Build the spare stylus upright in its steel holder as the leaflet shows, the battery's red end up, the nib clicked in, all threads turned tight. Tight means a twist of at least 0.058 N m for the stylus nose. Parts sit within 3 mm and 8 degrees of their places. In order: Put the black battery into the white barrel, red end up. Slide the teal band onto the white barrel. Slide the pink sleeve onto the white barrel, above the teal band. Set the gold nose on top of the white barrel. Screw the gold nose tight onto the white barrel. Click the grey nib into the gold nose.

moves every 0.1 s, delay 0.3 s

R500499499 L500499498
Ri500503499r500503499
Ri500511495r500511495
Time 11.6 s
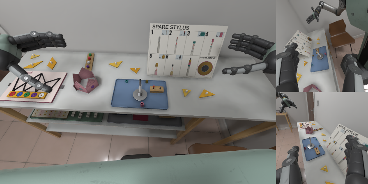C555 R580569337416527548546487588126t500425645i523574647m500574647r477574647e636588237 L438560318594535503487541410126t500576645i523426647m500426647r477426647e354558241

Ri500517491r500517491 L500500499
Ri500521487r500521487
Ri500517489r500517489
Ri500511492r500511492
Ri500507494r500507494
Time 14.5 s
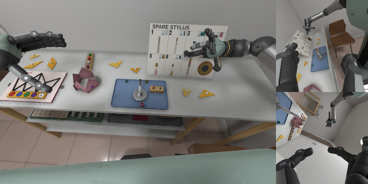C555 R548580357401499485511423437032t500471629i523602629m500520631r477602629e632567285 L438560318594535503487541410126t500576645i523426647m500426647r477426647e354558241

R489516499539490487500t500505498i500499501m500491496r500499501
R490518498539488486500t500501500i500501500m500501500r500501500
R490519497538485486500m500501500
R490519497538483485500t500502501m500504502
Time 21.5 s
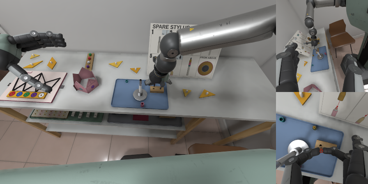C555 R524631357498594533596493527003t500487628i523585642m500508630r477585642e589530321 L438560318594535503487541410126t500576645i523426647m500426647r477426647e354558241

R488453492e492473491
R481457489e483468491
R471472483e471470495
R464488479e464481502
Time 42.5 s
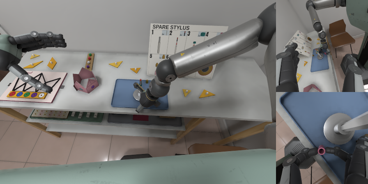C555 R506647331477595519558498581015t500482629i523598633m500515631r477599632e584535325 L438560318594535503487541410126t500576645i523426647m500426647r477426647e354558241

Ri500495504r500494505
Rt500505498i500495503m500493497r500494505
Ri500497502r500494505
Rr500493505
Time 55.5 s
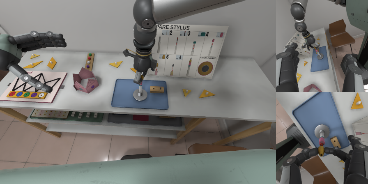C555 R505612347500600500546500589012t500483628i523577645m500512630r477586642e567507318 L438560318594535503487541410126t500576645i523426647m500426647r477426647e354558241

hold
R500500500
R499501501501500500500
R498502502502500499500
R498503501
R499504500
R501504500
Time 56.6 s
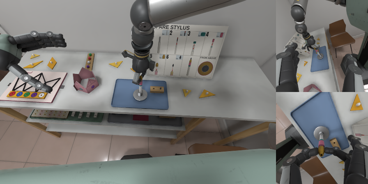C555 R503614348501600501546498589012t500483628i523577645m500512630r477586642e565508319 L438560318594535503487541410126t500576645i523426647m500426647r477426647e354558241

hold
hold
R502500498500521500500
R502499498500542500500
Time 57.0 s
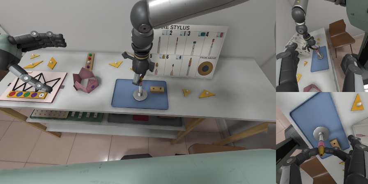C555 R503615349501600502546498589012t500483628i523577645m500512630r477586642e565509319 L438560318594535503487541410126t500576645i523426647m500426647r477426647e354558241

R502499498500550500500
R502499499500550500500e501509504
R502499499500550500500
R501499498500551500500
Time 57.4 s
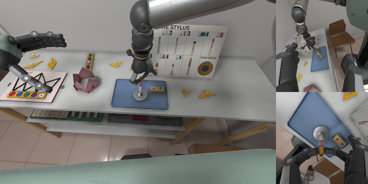C555 R504615348501600501583498556012t500483628i523577645m500512630r477586642e566512321 L438560318594535503487541410126t500576645i523426647m500426647r477426647e354558241

R501499498499551500500
R501499499499550500500
R501499499500550500500e498502501
R500499499500551500500e498499500
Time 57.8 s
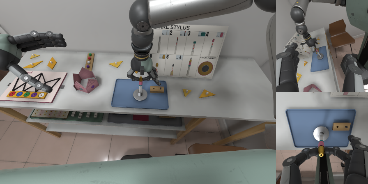C555 R504615348502600500600498493012t500483628i523577645m500512630r477586642e567515322 L438560318594535503487541410126t500576645i523426647m500426647r477426647e354558241

R500499499500551500500e499502501
R500500499500550500500e499499500
R501500499499550500500
R501499499499551500500e500503501
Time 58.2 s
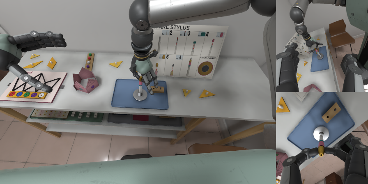C555 R503615348501600499567498426012t500483628i523577645m500512630r477586642e568518323 L438560318594535503487541410126t500576645i523426647m500426647r477426647e354558241

R501499500500550500500e500500500
R500499499500550500500
R500500499500551500500e501500500
R501500500499550500500
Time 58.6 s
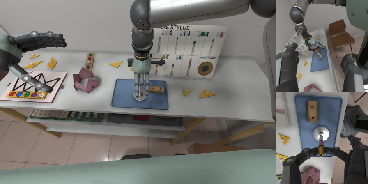C555 R503615348500600498488498401012t500483628i523577645m500512630r477586642e569518323 L438560318594535503487541410126t500576645i523426647m500426647r477426647e354558241

R501499500499550500500e501505502
R501499500500550500500e500500500
R501499499500551500500e499500500
R501499499500551500500e501503501
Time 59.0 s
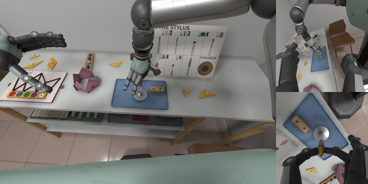C555 R503615348499600498430498429012t500483628i523577645m500512630r477586642e570519324 L438560318594535503487541410126t500576645i523426647m500426647r477426647e354558241

R501500500500550500500e499499500
R501500500499550500500
R502499499499550500500e499501500
R502500499500548500500e499497499
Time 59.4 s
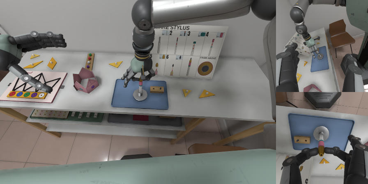C555 R503616348498600500400498498012t500483628i523577645m500512630r477586642e570520324 L438560318594535503487541410126t500576645i523426647m500426647r477426647e354558241

R501499499500529500500
R501499499500510500500
hold
hold
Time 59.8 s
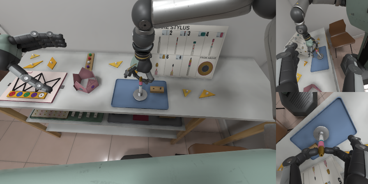C555 R503616348499600501422498563012t500483628i523577645m500512630r477586642e570519323 L438560318594535503487541410126t500576645i523426647m500426647r477426647e354558241

R501499499500496500500t500503499m500494497r500502499
R501499499500488500500t500501500m500498499r500501500
R501498499500471500500t500499500m500501500
R501498498500455500500e495489496
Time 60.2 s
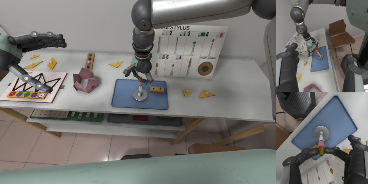C555 R503616348499600501424498565012t500483628i523577645m500512630r477586642e570519323 L438560318594535503487541410126t500576645i523426647m500426647r477426647e354558241

R501498498501448500500t500499500
R501498498501447500500t500499500m500501500
R501498498500446500500t500497500i500503499m500504500r500503498e491487495
R501498498501446500500t500496500m500505500
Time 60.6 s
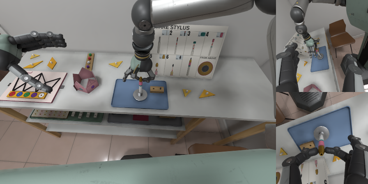C555 R503615348499600500402499521015t500482629i523577645m500514630r477586642e569517322 L438560318594535503487541410126t500576645i523426647m500426647r477426647e354558241

R501498499501446500500t500497500i500507497r500505497
R501499499501446500500t500499500i500513493r500506496e490487495
R502499499501447500500i500514492r500510492
R502499498501446500500i500513491r500507495
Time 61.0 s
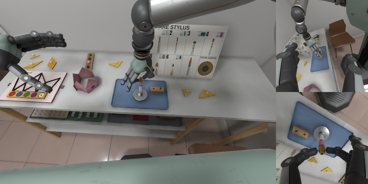C555 R503614348500600500418500443021t500479629i523579644m500518630r477586642e567511320 L438560318594535503487541410126t500576645i523426647m500426647r477426647e354558241

R502499498501447500500i500511492e490489493
R501499499501447500500i500508494r500510492e493493495
R501499499500446500500r500507494
R502499500500446500500i500503497r500504496e499500501
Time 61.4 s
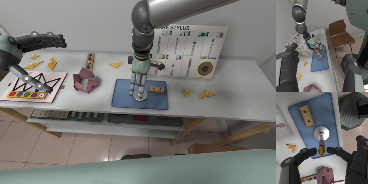C555 R503615348500600500485500401023t500478629i523594635m500519630r477594637e563505318 L438561318594535503487541410126t500576645i523426647m500426647r477426647e354558241

R502499500501446501500i500502498r500504497
R502500500500446501500e502504503
R501499499500447500500
R501500499501447500500e499503501
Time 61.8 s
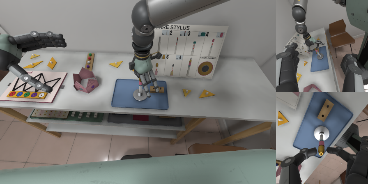C555 R504615348500600500569500428023t500478629i523601630m500519630r477598633e562502316 L438560318594535503487541410126t500576645i523426647m500426647r477426647e354558241

R500499500501446501500r500503497e500502501
R501499500500446501500e500503502
R501499500501446500500e498500500
R501500499501447500500e498501501
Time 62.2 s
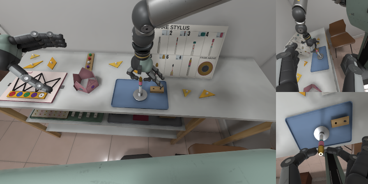C555 R504614348500600500600500499023t500479629i523602629m500519630r477601631e562503316 L438560318594535503487541410126t500576645i523426647m500426647r477426647e354558241

R501499499501447500500r500503497
R501499499500448500500
R500499499500456500500
R500499499500466501500t500502500m500498500r500502498
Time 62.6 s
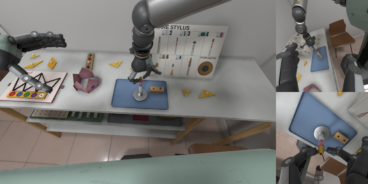C555 R504615348500600500569500572023t500479629i523602629m500519630r477600631e561502316 L438560318594535503487541410126t500576645i523426647m500426647r477426647e354558241

R501499499500480501500t500505500m500495500
R501500499500489500500
R501500499500495500500t500504500m500495500
R501500500t500503500m500495500
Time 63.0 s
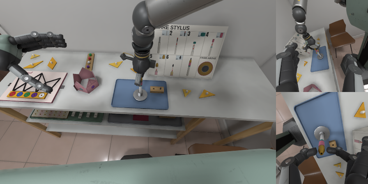C555 R503615348500600500526500596021t500479629i523602629m500518630r477600631e559500314 L438561318594535503487541410126t500576645i523426647m500426647r477426647e355558241

Rt500499500m500498499
Rt500501498i500498502m500496497r500501499
Rt500503497i500495504m500493495r500497502
Ri500494505m500494496r500494505
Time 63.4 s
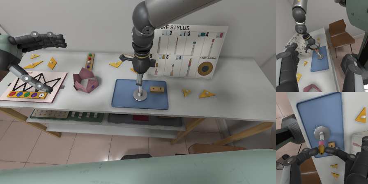C555 R503615349500600500520500598014t500483629i523602629m500514631r477600632e558499314 L438560318594535503487541410126t500576645i523426647m500426647r477426647e354558241

Rt500505498i500494505m500493497r500494505
R501499498501503500500i500494505r500496503
R501499498500521500500i500493505r500496502
R502499499500540500500i500493504r500497502
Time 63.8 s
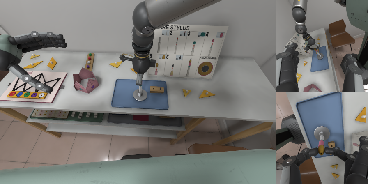C555 R503615349500600500520500598012t500483628i523597634m500513629r477593637e558499314 L438560318594535503487541410126t500576645i523426647m500426647r477426647e354558241

R502500499500549500500i500493504m500492497r500498502
R502500499500551500500i500493504r500495503
R501500498499550500500i500493504r500497502
R501499498499550500500i500493504r500500499e505511506
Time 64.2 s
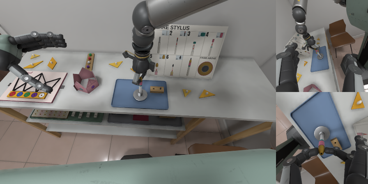C555 R504615348500600500565500576012t500483628i523588639m500513630r477590639e562503316 L438560318594535503487541410126t500576645i523426647m500426647r477426647e354558241

R500500499500551500500i500493503
R500500499500551500500
R501500499499551500500
R501500499500550500500
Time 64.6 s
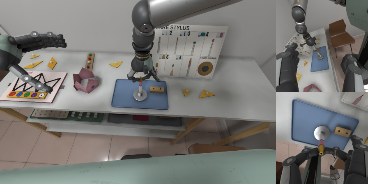C555 R504615348500600500598500520012t500483628i523582643m500513630r477584643e564507318 L438560318594535503487541410126t500576645i523426647m500426647r477426647e354558241

R501500499500550500500e502510504
R501500499499551500500
R500499499499551500500
R500500499500551500500
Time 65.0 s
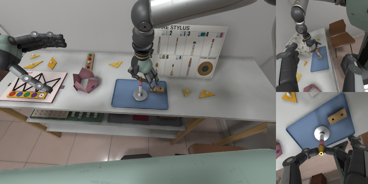C555 R503615348500600500584500446012t500483628i523577645m500513630r477584643e567512321 L438560318594535503487541410126t500576645i523426647m500426647r477426647e354558241

R501500500500550500500
R501500500500550500500e499507503
R501500499499550500500e496498500
R501500499499551500500
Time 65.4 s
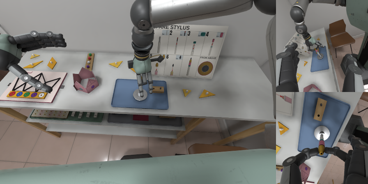C555 R503615348500600500523500403012t500483628i523577645m500513630r477584643e569517323 L438560318594535503487541410126t500576645i523426647m500426647r477426647e354558241

R501500500500551500500e498501501
R501500500500551500500e497499500
R501500500500550500500
R501500499499551500500e498500500
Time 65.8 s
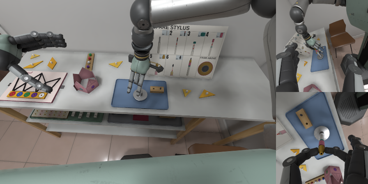C555 R503615348500600500441500419012t500483628i523577645m500513630r477584643e569519323 L438560318594535503487541410126t500576645i523426647m500426647r477426647e354558241

R502500500499551500500
R501499500500551500500e498499500
R501500499500551500500e499497499
R502500499500551500500
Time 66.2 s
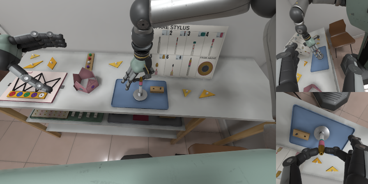C555 R503615348500600500404500473012t500483628i523577645m500513630r477584643e569518323 L438560318594535503487541410126t500576645i523426647m500426647r477426647e354558241

R502500499499550500500e500500500
R502500500499551500500
R501499499500550500500e500505502
R502500499500547500500
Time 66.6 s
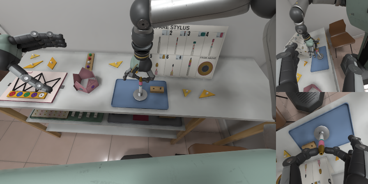C555 R503615348500600500412500548012t500483628i523577645m500513630r477584643e569519324 L438560318594535503487541410126t500576645i523426647m500426647r477426647e354558241

R502500499500530500500
hold
hold
hold
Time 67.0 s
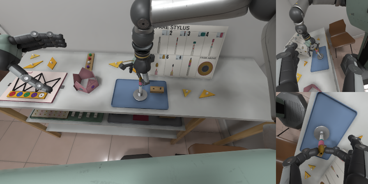C555 R503615349500600500466500594012t500483628i523577645m500512630r477584643e570521324 L438560318594535503487541410126t500576645i523426647m500426647r477426647e354558241

R501499499500496500500t500502499m500496498r500503499
R500499499500488500500t500500499m500499500r500501500
R500499499500472500500t500499500m500501500
R500499498501457500500t500499500r500498501e495490497
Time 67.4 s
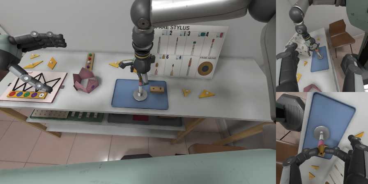C555 R503615349500600500466500594012t500483628i523577645m500512630r477584643e570521324 L438560318594535503487541410126t500576645i523426647m500426647r477426647e354558241

R500499498501451501500t500499500m500501500r500499500
R501498498500450500500t500498500i500502499m500502500r500501500e495488496
R501499499500450500500t500495500i500505498m500505499r500504498
R501499499501449500500t500496500m500506499r500504498e493488495
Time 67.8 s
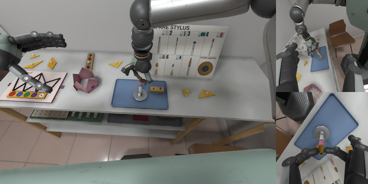C555 R503615348500600501426500567015t500482628i523577645m500514631r477584643e569519323 L438560318594535503487541410126t500576645i523426647m500426647r477426647e354558241

R501500498500449500500t500498500i500510495m500504500r500507495
R501499498500449500500t500500501i500513493r500508494
R501499499501449501500i500513492r500512491e494488495
R502499499501449501500i500512491
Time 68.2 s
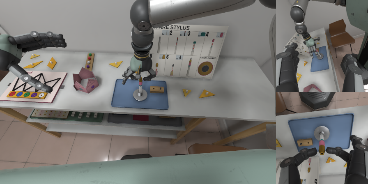C555 R503615348500600500401500488024t500478628i523583642m500519630r477588641e566512321 L438560318594535503487541410126t500576645i523426647m500426647r477426647e354558241

R501499499500449500500i500509493r500508494
R501500498500449500500i500507494r500504496e490489495
R501499499501449500500r500504496
R502499499501450500500
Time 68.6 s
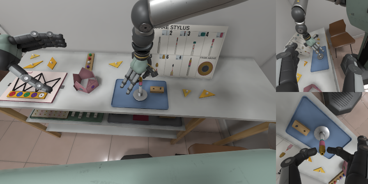C555 R503615348500600500429500429024t500478629i523597634m500520630r477598634e565508319 L438560318594535503487541410126t500576645i523426647m500426647r477426647e354558241

R502499499500449500500r500504496e497498498
R502499499500449501500
R501500500500449501500e500502501
R501499500501450500500e499502502
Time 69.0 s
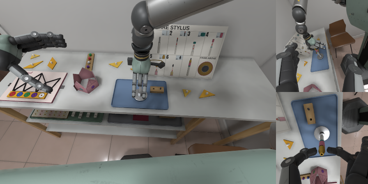C555 R503615348501600500498500400024t500478629i523602629m500520630r477598633e562503317 L438560318594535503487541410126t500576645i523426647m500426647r477426647e354558241

R501499499501449500500e500502502
R501499499501449500500r500504496
R502500499500449500500e499501501
R501499499500449501500
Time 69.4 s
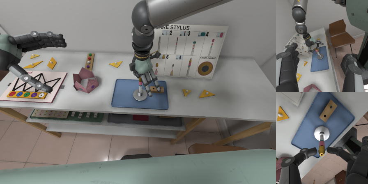C555 R503615348500600500568500427024t500478629i523602629m500520630r477598634e562503316 L438560318594535503487541410126t500576645i523426647m500426647r477426647e354558241

R501500500500449501500e500503501
R501499500501449500500e499502501
R501499499501449500500r500504497e499502501
R500499499501450501500
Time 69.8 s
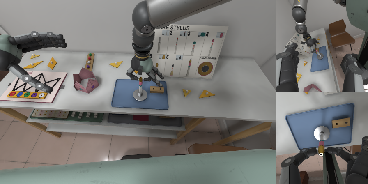C555 R503615348500600500600500505024t500478629i523602629m500520630r477597634e562503316 L438560318594535503487541410126t500576645i523426647m500426647r477426647e354558241

R501500499500449501500e499502501
R501499499500451500500r500504496
R501499500501458500500
R501499500501468500500t500502500m500499500
